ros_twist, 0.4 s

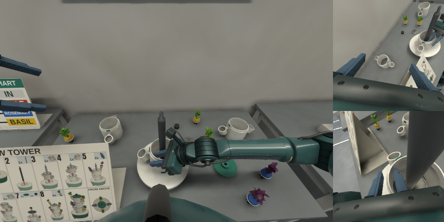R 366 29 162, 22 75 -62, 95 -32 -5, 26. L 425 322 444, 57 -48 -67, -82 -38 -42, 110. Base. Camera 114 -4 624, 75 -4 -66, -5 -100 0

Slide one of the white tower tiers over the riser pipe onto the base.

right_twist: {linear: {x: -0.044, y: -0.077, z: 0.091}, angular: {x: -0.02, y: 0.01, z: -0.05}}
right_gripper: {position: 0.026}
left_twist: {linear: {x: 0.000, y: 0.000, z: 0.000}, angular: {x: 0.00, y: 0.00, z: 0.00}}
left_gripper: {position: 0.110}
cmd_vel: {linear: {x: 0.000, y: 0.000}, angular: {z: 0.000}}
